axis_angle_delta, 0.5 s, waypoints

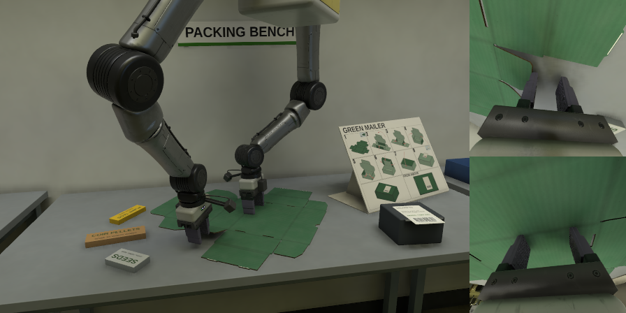R 153 -75 816, -8 0 -100, 2 -100 0, 70. L 197 196 830, 1 -19 -98, -4 98 -19, 34. Base. Camera -283 891 1245, 45 -86 -24, -89 -46 -3

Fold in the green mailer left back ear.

right position: 0.0 0.0 -0.5; rotation: -0.16 0.62 0.77 0.7; gripper: 7.0
left position: 0.1 -3.0 1.7; rotation: -1.00 -0.02 0.00 14.1; gripper: 3.6
base: 0.0 0.0 0.0
